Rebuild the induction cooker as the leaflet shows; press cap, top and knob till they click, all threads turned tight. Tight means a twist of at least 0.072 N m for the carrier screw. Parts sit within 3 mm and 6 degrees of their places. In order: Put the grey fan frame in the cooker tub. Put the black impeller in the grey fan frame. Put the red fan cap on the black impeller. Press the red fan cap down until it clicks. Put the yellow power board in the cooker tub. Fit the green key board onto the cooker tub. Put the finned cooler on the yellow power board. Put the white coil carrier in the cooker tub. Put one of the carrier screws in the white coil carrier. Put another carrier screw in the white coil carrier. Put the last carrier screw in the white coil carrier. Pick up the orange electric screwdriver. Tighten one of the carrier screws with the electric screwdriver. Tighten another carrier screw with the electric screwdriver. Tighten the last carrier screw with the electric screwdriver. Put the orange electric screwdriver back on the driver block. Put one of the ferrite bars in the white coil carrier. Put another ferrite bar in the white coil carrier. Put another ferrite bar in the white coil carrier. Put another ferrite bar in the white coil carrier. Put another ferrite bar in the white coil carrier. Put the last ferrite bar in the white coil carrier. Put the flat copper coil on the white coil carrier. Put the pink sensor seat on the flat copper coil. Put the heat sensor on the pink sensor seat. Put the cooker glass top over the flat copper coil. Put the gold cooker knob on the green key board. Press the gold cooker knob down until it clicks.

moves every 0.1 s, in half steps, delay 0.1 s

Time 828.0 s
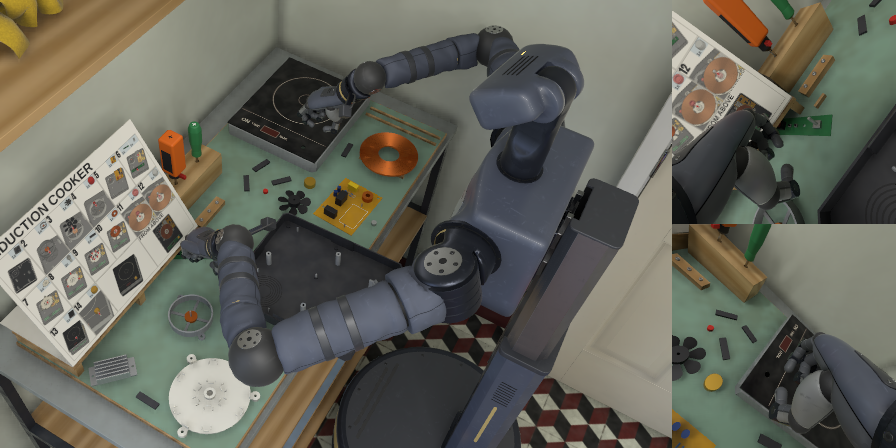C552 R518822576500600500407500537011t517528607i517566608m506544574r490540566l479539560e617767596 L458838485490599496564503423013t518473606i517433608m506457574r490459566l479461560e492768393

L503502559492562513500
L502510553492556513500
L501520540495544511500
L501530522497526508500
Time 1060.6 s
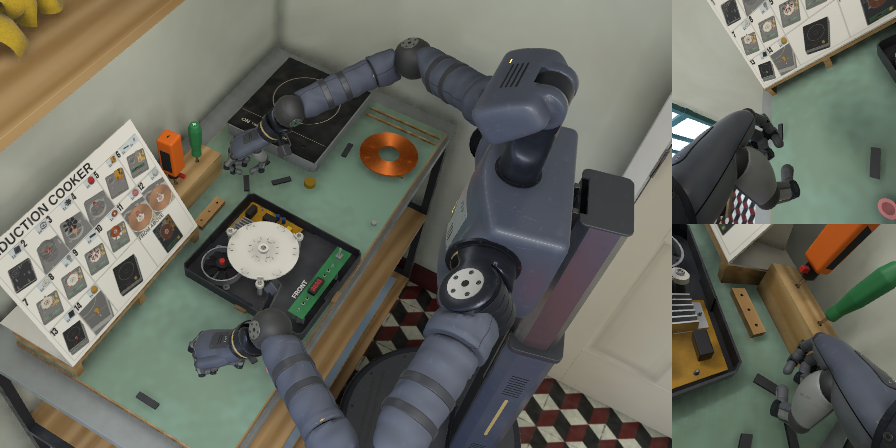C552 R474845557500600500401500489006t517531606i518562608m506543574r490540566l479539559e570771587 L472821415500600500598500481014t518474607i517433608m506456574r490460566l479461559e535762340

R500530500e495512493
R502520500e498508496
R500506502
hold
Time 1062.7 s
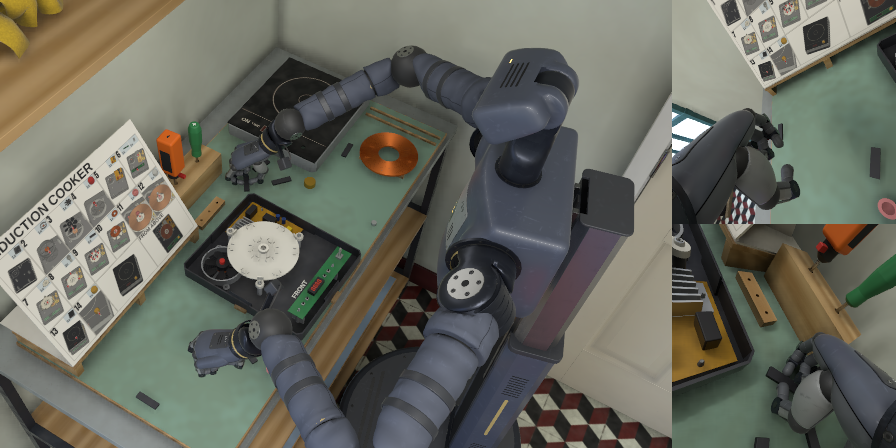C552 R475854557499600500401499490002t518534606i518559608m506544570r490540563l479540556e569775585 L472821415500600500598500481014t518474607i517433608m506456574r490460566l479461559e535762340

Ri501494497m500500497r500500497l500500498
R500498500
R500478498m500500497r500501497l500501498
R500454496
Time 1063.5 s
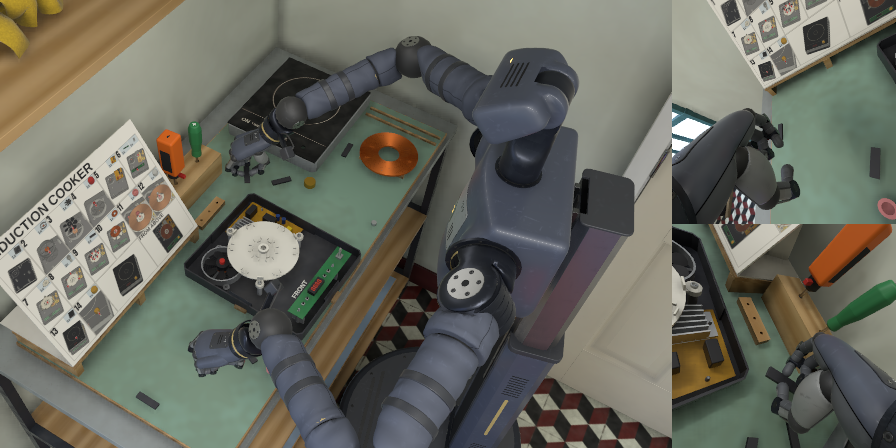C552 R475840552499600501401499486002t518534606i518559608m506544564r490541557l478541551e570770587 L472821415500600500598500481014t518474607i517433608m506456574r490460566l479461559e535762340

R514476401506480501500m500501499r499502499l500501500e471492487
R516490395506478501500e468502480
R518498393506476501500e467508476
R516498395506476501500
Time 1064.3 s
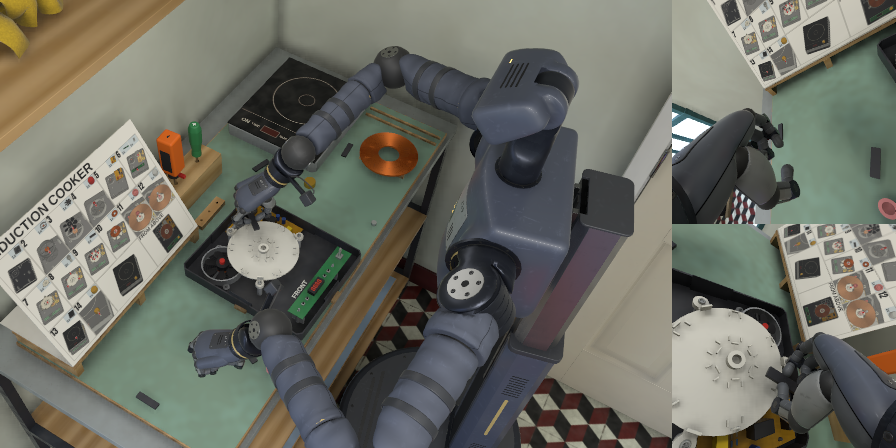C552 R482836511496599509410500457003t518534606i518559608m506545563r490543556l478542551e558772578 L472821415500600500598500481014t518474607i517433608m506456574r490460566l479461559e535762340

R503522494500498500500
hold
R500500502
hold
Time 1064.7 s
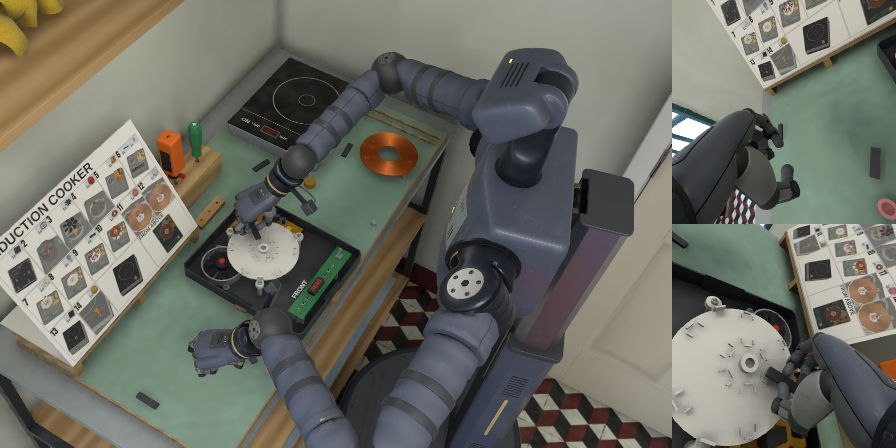C552 R482840510496599509411500455003t518534606i518559608m506545563r490543556l478542551e556774576 L472821415500600500598500481014t518474607i517433608m506456574r490460566l479461559e535762340

hold
hold
R498502504
R497506506
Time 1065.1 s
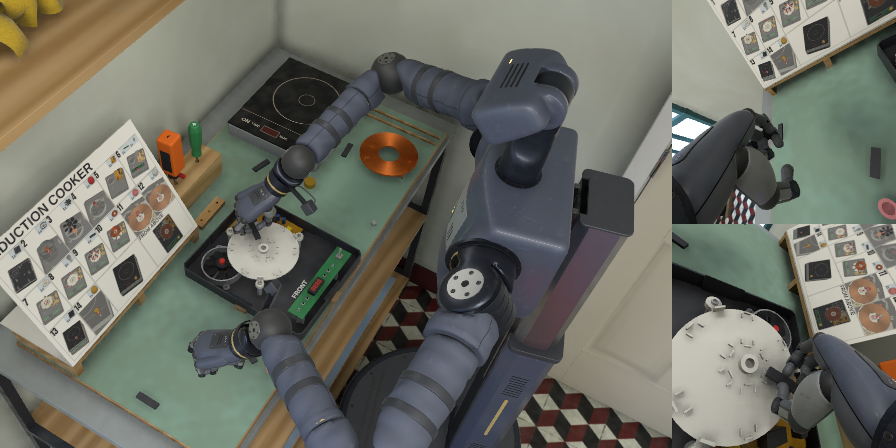C552 R482840510496599509411500455003t518534606i518559608m506545563r490543556l478542551e557774576 L472821415500600500598500481014t518474607i517433608m506456574r490460566l479461559e535762340

R498510504
R500510500
hold
R500502500
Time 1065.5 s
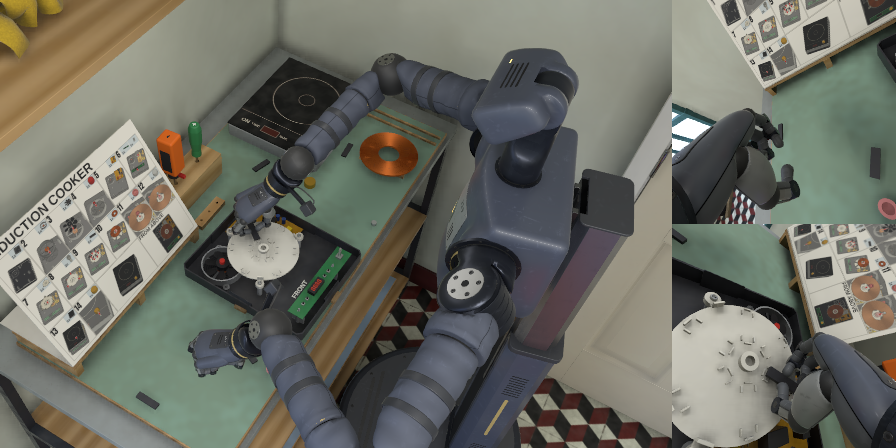C552 R482842510496599509411500455003t518534606i518559608m506545563r490543556l478542551e557775576 L472821415500600500598500481014t518474607i517433608m506456574r490460566l479461559e535762340

R502502496
R503502494
R502504496
R502506498t500504498i501495497
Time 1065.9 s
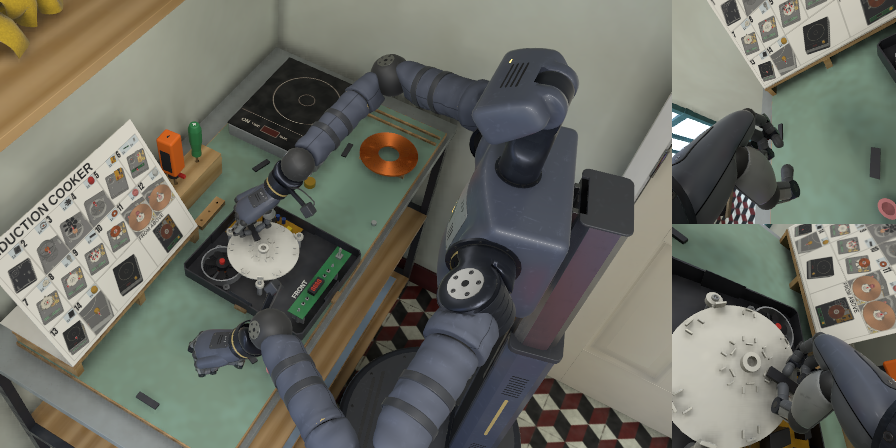C552 R482842510495599509410500455003t518534606i518559608m506545563r490543556l478542551e557775576 L472821415500600500598500481014t518474607i517433608m506456574r490460566l479461559e535762340

R504506498t500501499i500498499
R508506501t500499500i500501500
R510506503t501498500i500502500
R509504505t501497500i500502500
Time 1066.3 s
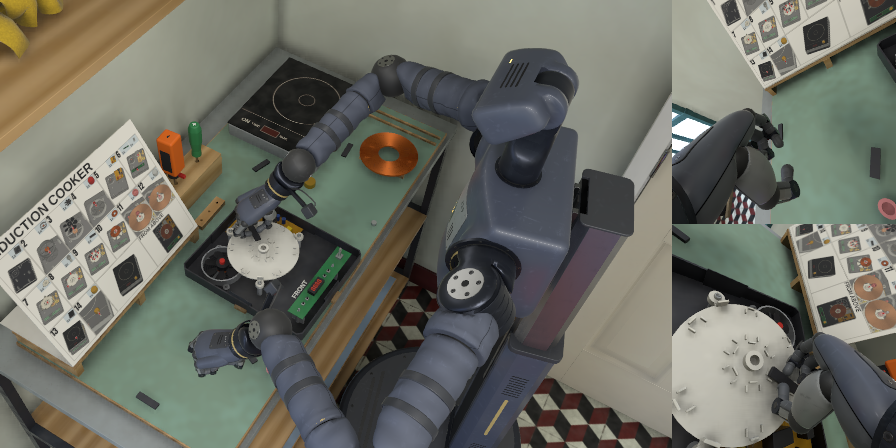C552 R482843510496599509411500455004t517533606i518560608m506545563r490543556l478542551e557776576 L472821415500600500598500481014t518474607i517433608m506456574r490460566l479461559e535762340

Rt500499500
R506500503
R500502502
R496502500
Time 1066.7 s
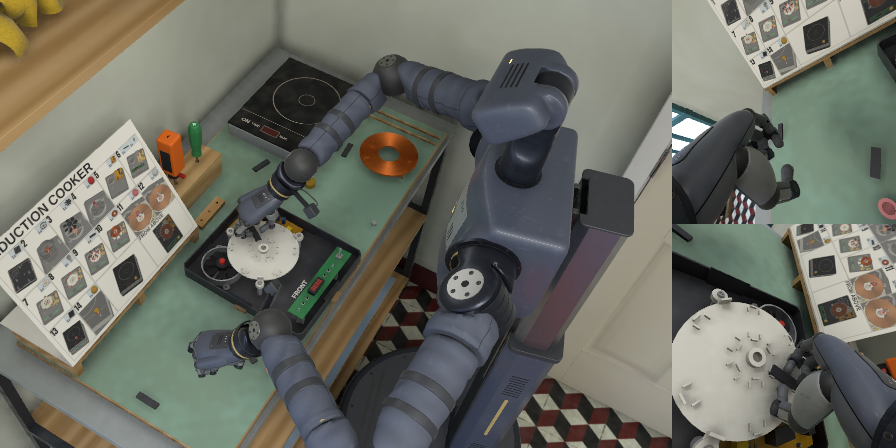C552 R483843510495599509411500455007t518532606i518563608m506545563r490543556l478542551e558776577 L472821415500600500598500481014t518474607i517433608m506456574r490460566l479461559e535762340

R494500499
R494498499e494496497
Re496494500
Ri499501500m500499502r500499502l500499501
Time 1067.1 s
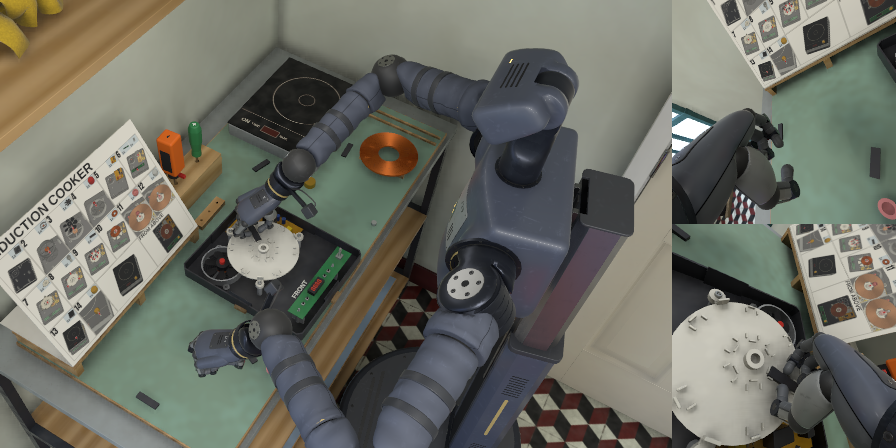C552 R482843510496599509411500455006t518532606i518562608m506545563r490543556l478542551e557776576 L472821415500600500598500481014t518474607i517433608m506456574r490460566l479461559e535762340

Ri500501500m500499505r500498504l501498503
Rt500499500i500501500m500498507r500499504l500499502
R500500500m500499507r500497504l501498503
R500496500m500500506r500498504l501498503
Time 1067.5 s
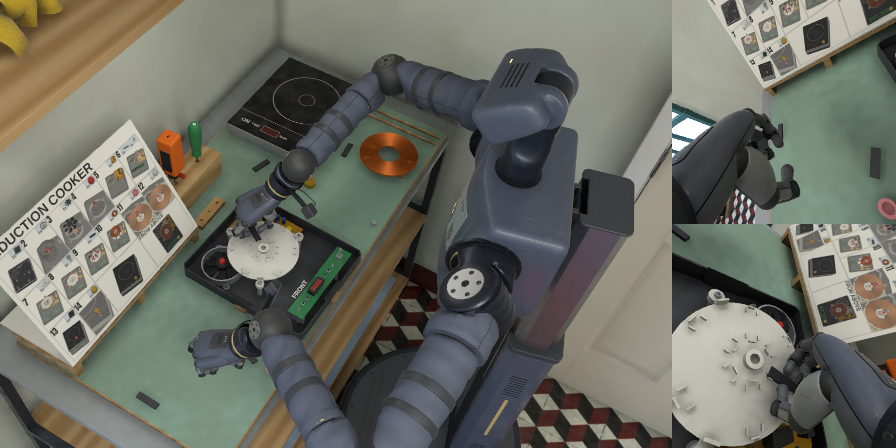C552 R482843510496599509411500455006t518531606i518563608m506543569r490541560l478541554e557775576 L472821415500600500598500481014t518474607i517433608m506456574r490460566l479461559e535762340

R502478502500504502500l501498503
R503460510500510502500m500500502r500500502l500500502
R510464533498530502500m500500501r500500502l500500502
R518478554496552500500e528500521
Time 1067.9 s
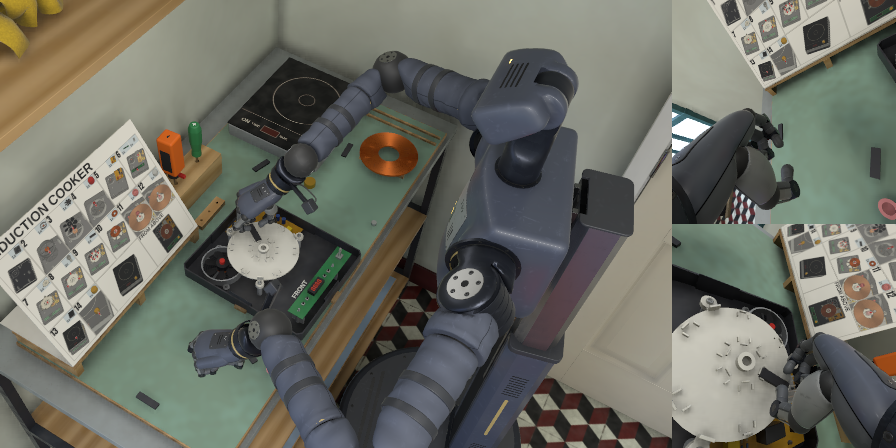C552 R483838512495599509408499461007t518531606i518563608m506543573r490539563l478539557e558774577 L472821415500600500598500481014t518474607i517433608m506456574r490460566l479461559e535762340

R520490567496564500500r500500502l501500502e530506520
R518496569496566502500r500501501e528512515
R520500569498566502500r500501501e525514511
R520500569498566502500e521512509
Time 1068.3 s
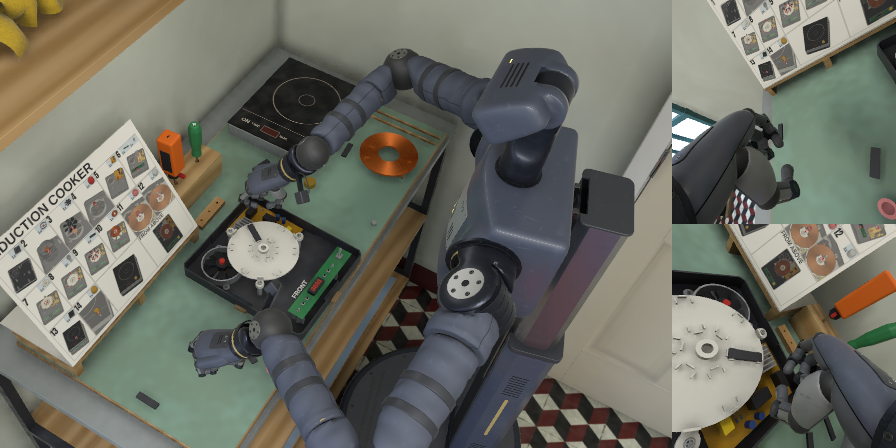C552 R487836526498600507400498506007t518531606i518563608m506543574r490540566l479539559e564775582 L472821415500600500598500481014t518474607i517433608m506456574r490460566l479461559e535762340

R520500567496564502500e519510508
R520502569496564502500e515510506
R520502569498566502500e510508503
R520500569498566500500
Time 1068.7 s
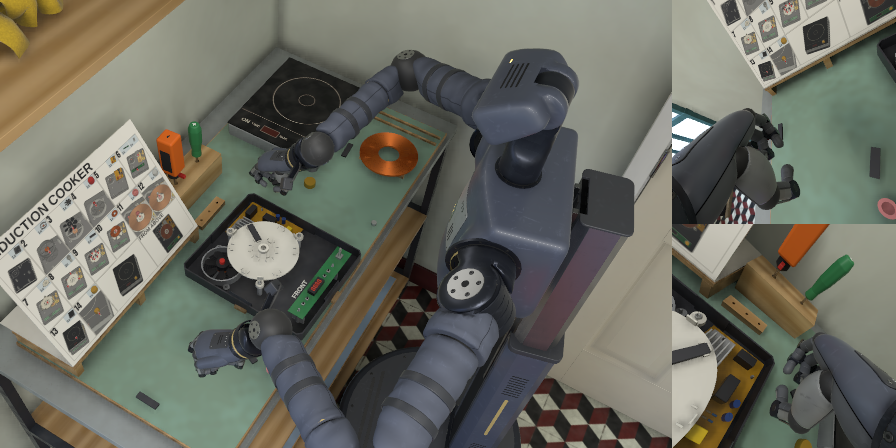C552 R491836540499600504414497552007t518531606i518563608m506543574r490540566l479539559e568778584 L472821415500600500598500481014t518474607i517433608m506456574r490460566l479461559e535762340

R520502569496566500500
R520506567496562502500
R518522556498554502500
R513536542498542500500
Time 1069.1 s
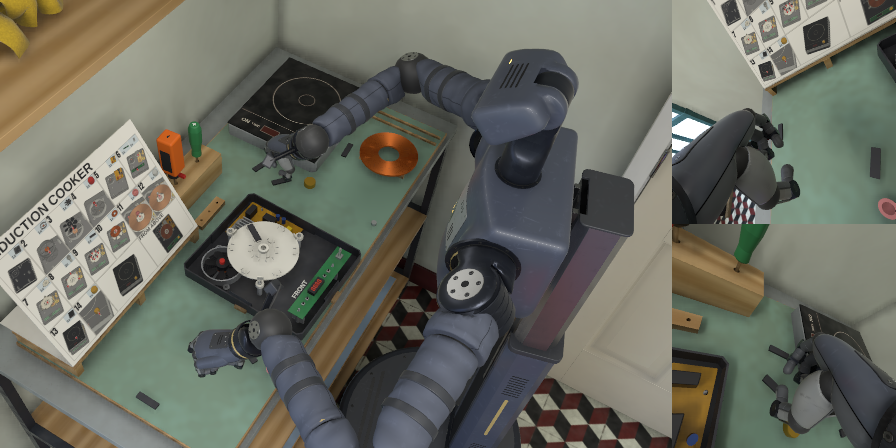C552 R495837555500600501447499585007t518531606i518563608m506543574r490540566l479539559e571780584 L472821415500600500598500481014t518474607i517433608m506456574r490460566l479461559e535762340

R509546525498526500500
R504548515500514500500e499514492
R501546506500506500500
R500538504500502500500
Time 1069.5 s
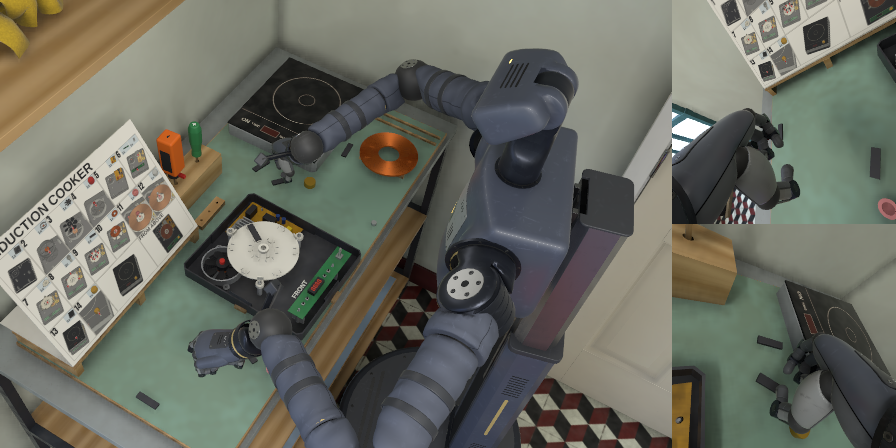C552 R497847560500600500463500593007t518531606i518563608m506543574r490540566l479539559e572784582 L472821415500600500598500481014t518474607i517433608m506456574r490460566l479461559e535762340

R502522500
hold
R500500498
R500500500
R500502500
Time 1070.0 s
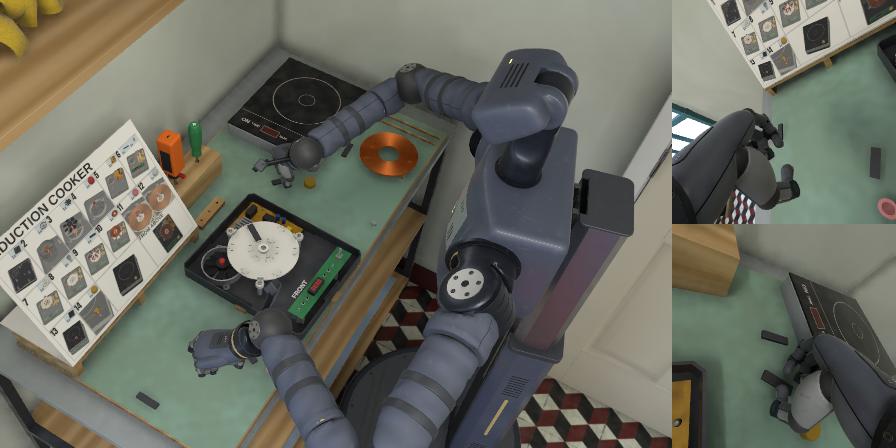C552 R497851560500600500463500593007t518531606i518563608m506543574r490540566l479539559e571785581 L472821415500600500598500481014t518474607i517433608m506456574r490460566l479461559e535762340

R500508502
R500516500
R502518500500502500500
R502516500
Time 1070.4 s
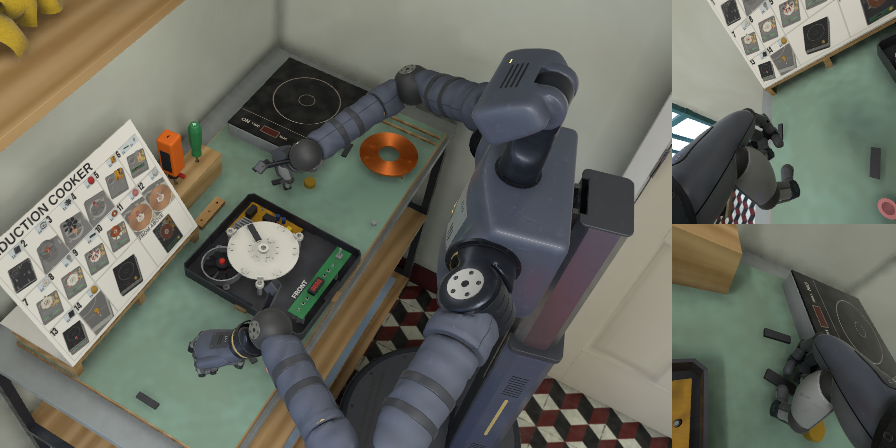C552 R497853560500600500463500593007t518531606i518563608m506543574r490540566l479539559e571786581 L472821415500600500598500481014t518474607i517433608m506456574r490460566l479461559e535762340

R500510500
R500504500
hold
Rt500504500i500496500
Rt500505500
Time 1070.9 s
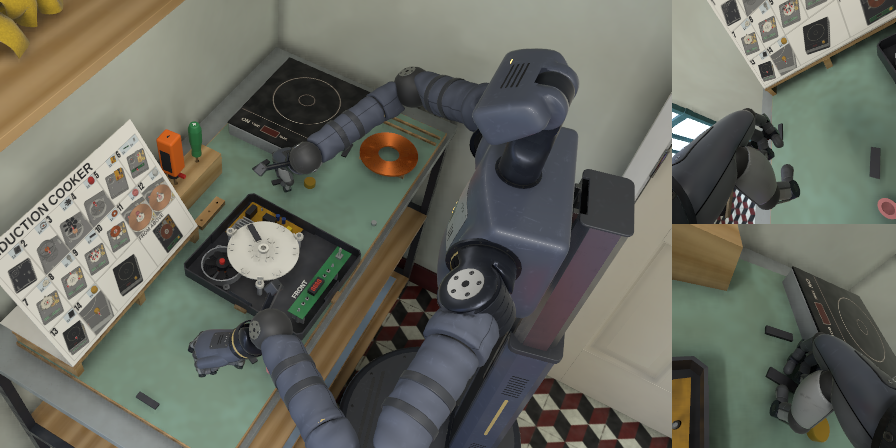C552 R497854560500600500464500593007t518531606i518563607m506543574r490540566l479539559e571787580 L472821415500600500598500481014t518474607i517433608m506456574r490460566l479461559e535762340

Ri501495500
Rt500498500i500498500
Rt500499499i500498499
Rt500502498i500496498m500500498r500500497l500501498
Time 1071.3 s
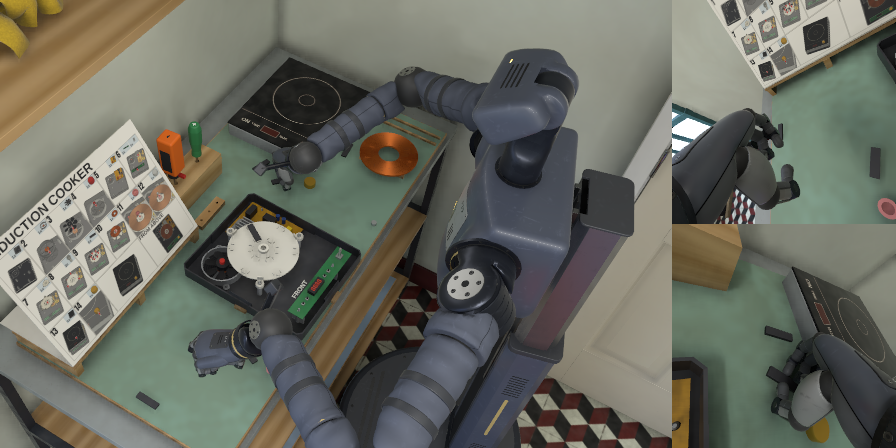C552 R497854560500600500464500593003t518534606i518560608m506543574r490540566l479539559e572787580 L472821415500600500598500481014t518474607i517433608m506456574r490460566l479461559e535762340

Rt501505498i501495498m500500497l501500497
Rm500500497r500500497l501500497
Rt500505498i501494498m500500497r500500497l501500497
Rm500500497r500500497
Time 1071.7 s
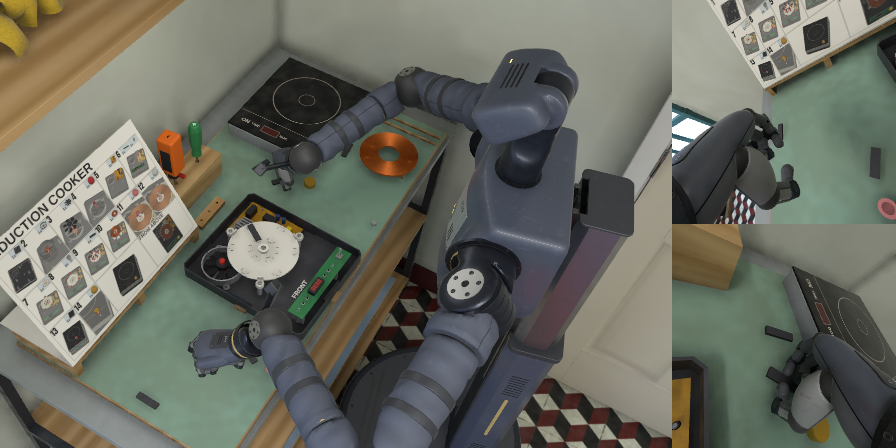C552 R497854560500600500464500593002t518534605i518559607m507544571r490540563l479539557e571787580 L472821415500600500598500481014t518474607i517433608m506456574r490460566l479461559e535762340

Rm500500497r500500497l500500498
R500498500m500500497r500501497l500500498
R500482500m500500497l500501498
R500460498500498500500
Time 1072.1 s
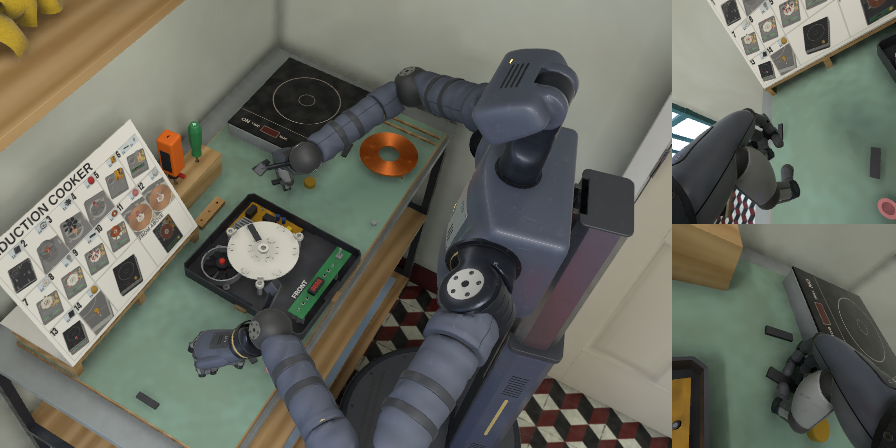C552 R497854560500600500464500593002t518534606i518559608m507544567r490540559l479539554e571787580 L472821415500600500598500481014t518474607i517433608m506456574r490460566l479461559e535762340

R499438488502496500500t501506498m500500497r500501498l500501499
R499428474502492498500e489472509
R498436451502482496500e478474501
R496450431502474496500m500501499r499501499l500501499
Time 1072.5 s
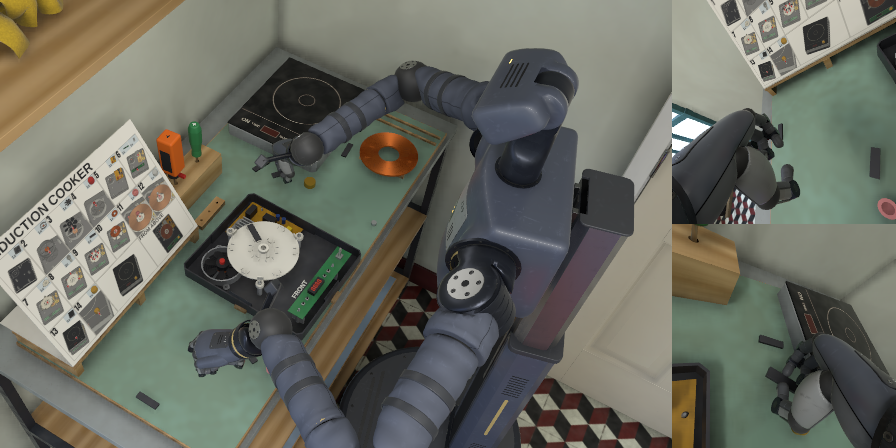C552 R497843557500600501461499592002t518534606i518559608m507544564r490542557l479540552e571783582 L472821415500600500598500481014t518474607i517433608m506456574r490460566l479461559e535762340

R496470413502470496500
R497486407503468494500
R497496405503466494500
R497498405502466496500e460504465
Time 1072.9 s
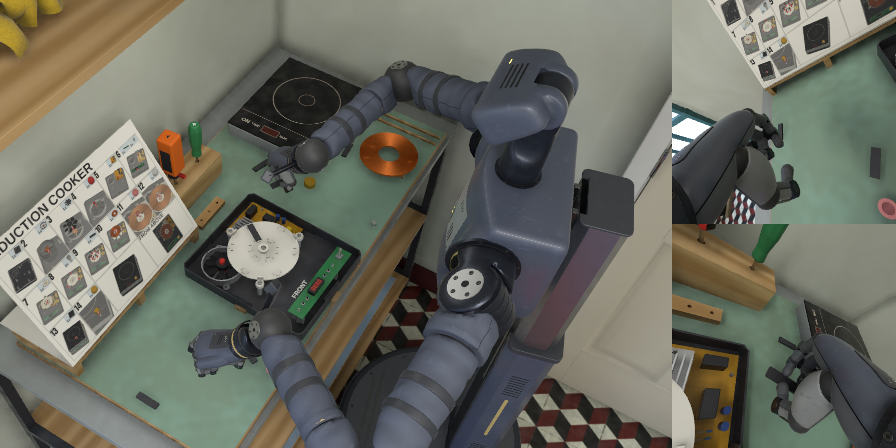C552 R497836540503600503443499582002t518534606i518559608m507545563r490542556l478541551e564782578 L472821415500600500598500481014t518474607i517433608m506456574r490460566l479461559e535762340

R497498405502466496500e456502461
R497498407502466496500e457504457
R496504413502468496500e463506457
R496510427502474496500
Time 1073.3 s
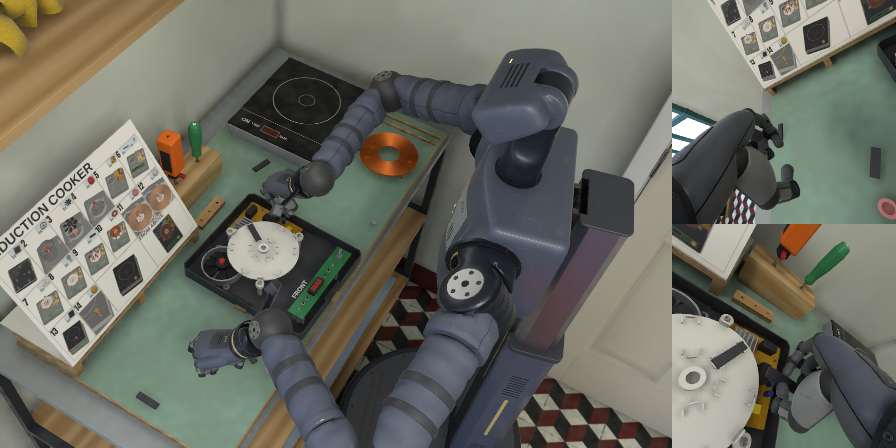C552 R496835523505600506426499567002t518534606i518559608m507545563r490542556l478541551e555784570 L472821415500600500598500481014t518474607i517433608m506456574r490460566l479461559e535762340

R499522454502484498500
R500528480500492498500
R501520494
R500506500
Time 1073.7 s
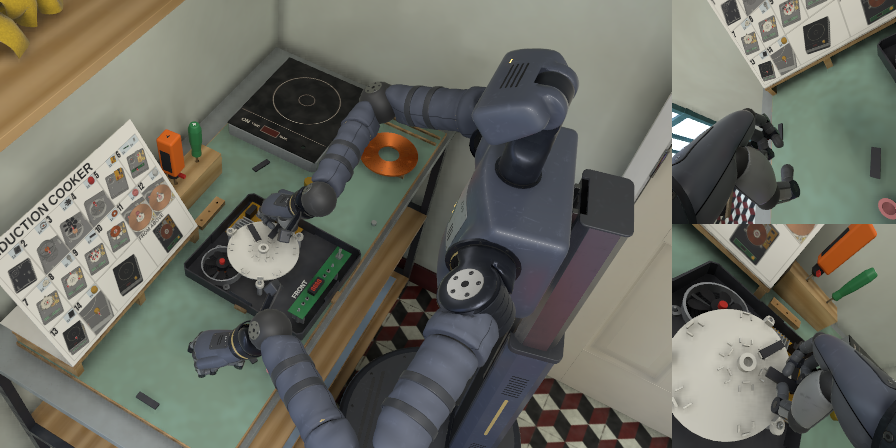C552 R496839509506599509416500554002t518534606i518559608m507545563r490542556l478541551e551786564 L472821415500600500598500481014t518474607i517433608m506456574r490460566l479461559e535762340

hold
hold
R500502504500492502500
R499504506500486502500
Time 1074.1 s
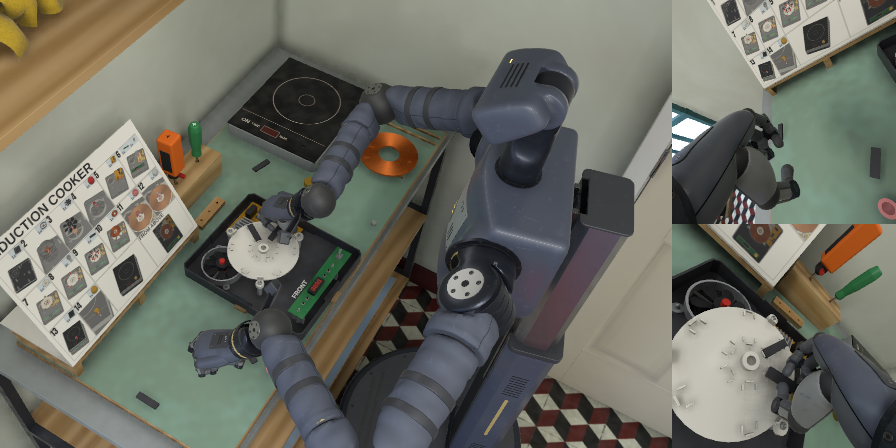C552 R496840509506599509415500553002t518534606i518559608m507545563r490542556l478541551e551786563 L472821415500600500598500481014t518474607i517433608m506456574r490460566l479461559e535762340

R499506506500488500500
R500508504
R500506500
R498504498
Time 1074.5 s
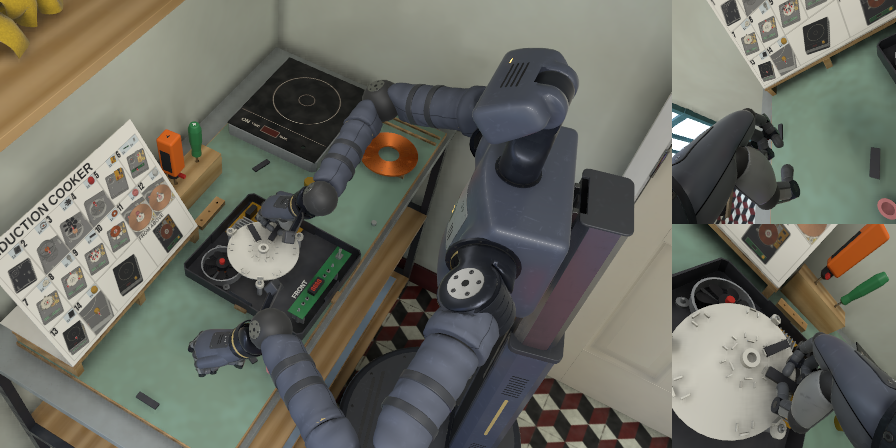C552 R495842510505599509412500547002t518534606i518559608m507545563r490542556l478541551e553786566 L472821415500600500598500481014t518474607i517433608m506456574r490460566l479461559e535762340

R498502496
R498500496
R498502496
R498506498t500504498i501495498
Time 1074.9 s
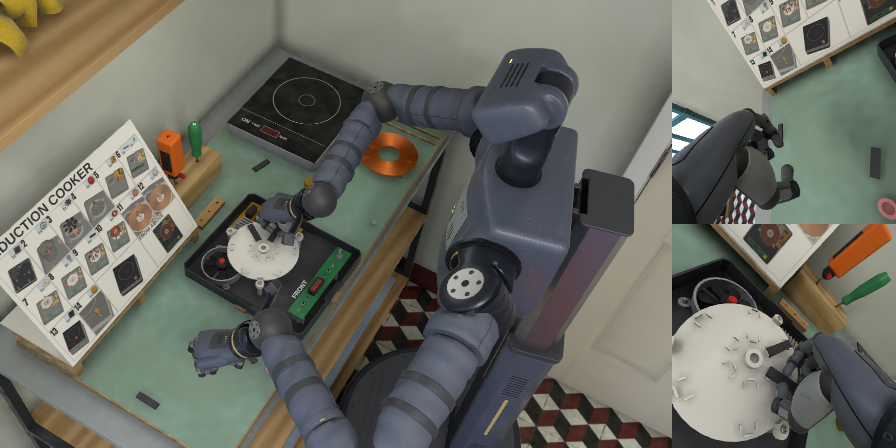C552 R495842510505599509412500547002t518534606i518559608m507545563r490542556l478541551e552786565 L472821415500600500598500481014t518474607i517433608m506456574r490460566l479461559e535762340

R502508496t500501499i500498499
R505506495t500499500i500501500
R507504495t501498500i500502500
R509500495t501497501i500503500
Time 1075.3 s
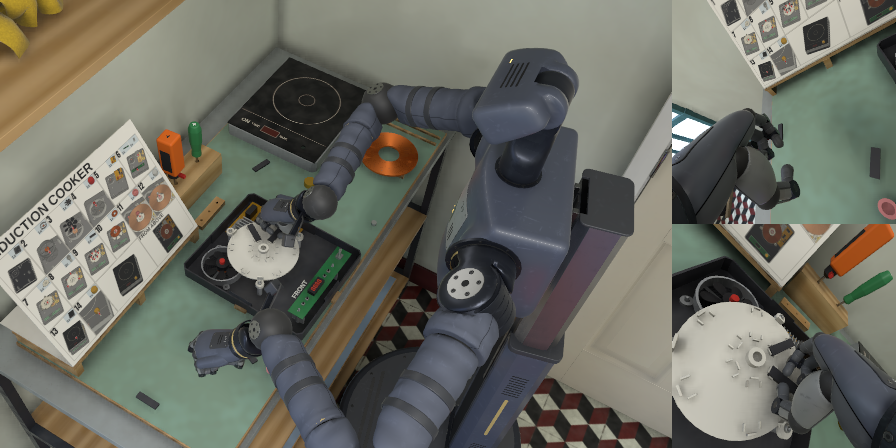C552 R495843509505599509412500547003t518534606i518560608m507545563r490542556l478541551e553787565 L472821415500600500598500481014t518474607i517433608m506456574r490460566l479461559e535762340

R508500497t500498500
hold
R500500500i500498499
R496500502
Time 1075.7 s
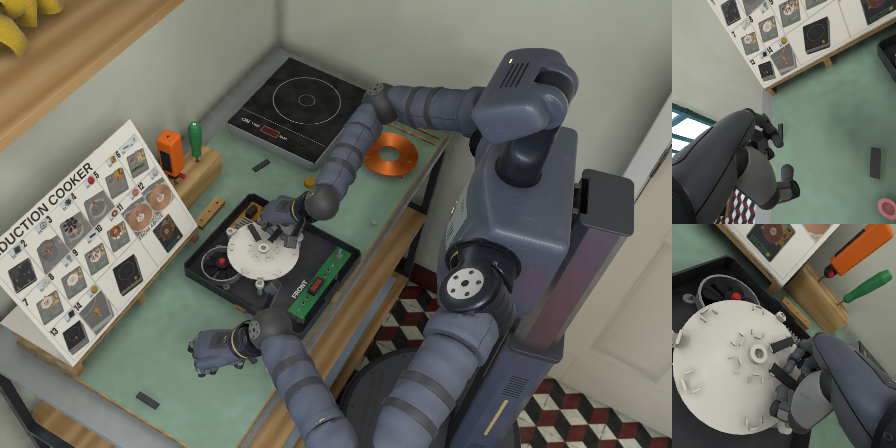C552 R496843509505599509412500547008t518531606i518564608m507545563r490542556l478541551e553787565 L472821415500600500598500481014t518474607i517433608m506456574r490460566l479461559e535762340

R496500504i500497499
R496500504
R498498504
hold
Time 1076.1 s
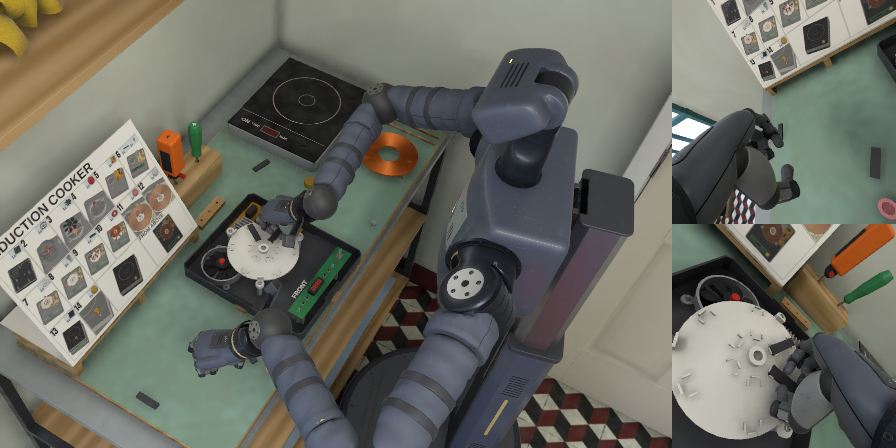C552 R496843509505599509412500547007t518531606i518561607m507545563r490542556l478541551e553787565 L472821415500600500598500481014t518474607i517433608m506456574r490460566l479461559e535762340

Ri500501500m500499502r500499502l500499501
R500500500m500499506
Rm500498507r500499506l501498505
R500496502m500499507r500499504l501499504
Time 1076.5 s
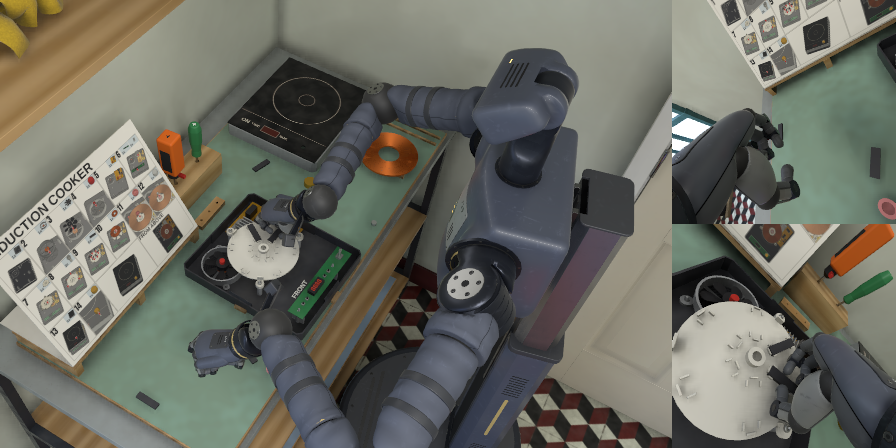C552 R495843509505599509412500547006t518531606i518562607m507543567r490541558l478540552e553787565 L472821415500600500598500481014t518474607i517433608m506456574r490460566l479461559e535762340

R499480506500502500500m500500505e495484507
R496462516m500501504r500500502l500500502
R490464547500506500500
R485478581500510500500r500500502l500500502
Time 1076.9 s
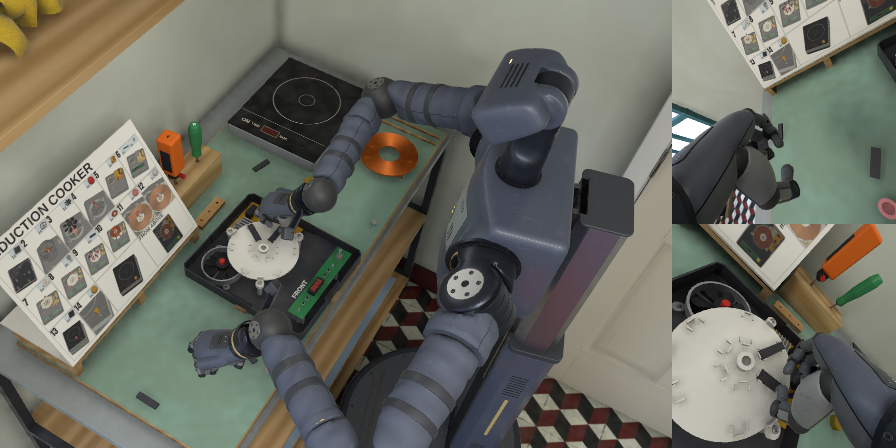C552 R495838512505599509413500549006t518531606i518562607m507543573r490541563l478539557e552784566 L472821415500600500598500481014t518474607i517433608m506456574r490460566l479461559e535762340

R482490601498514502500r500500502
R482496605498514502500r500500502l501500502e541476549
R480498602498512502500e537476543
R480498602500514502500e536478538
